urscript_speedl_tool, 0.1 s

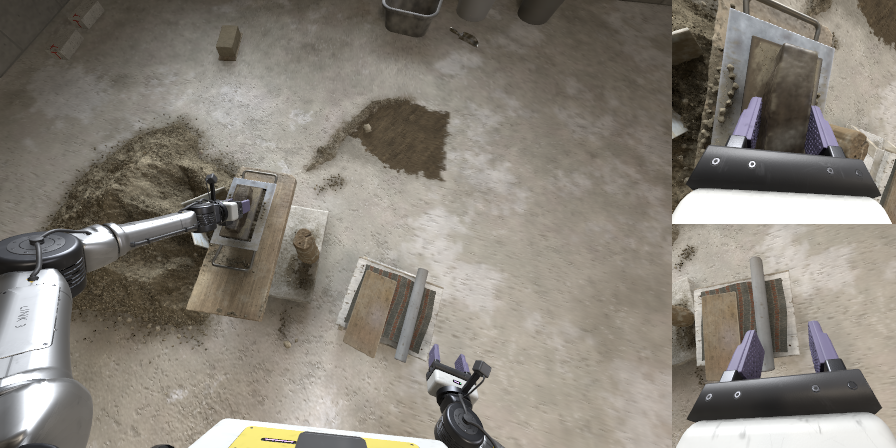R 284 738 -79, 26 69 67, 94 0 -35, 56. L -332 799 379, 24 77 58, 97 -19 -15, 52. Base. Head 5 69. Camera 1145, 0 93 36, 100 0 0

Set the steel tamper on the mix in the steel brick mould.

speedl(in_tool([0.000, 0.000, 0.000, 0.00, 0.00, 0.00]), a=5) # right
rq_move(103) # right
speedl(in_tool([0.005, -0.001, 0.006, -0.02, 0.00, 0.02]), a=5) # left
rq_move(141) # left
set_base([0.000, 0.000, 0.00])
set_head([0.00, 0.00])
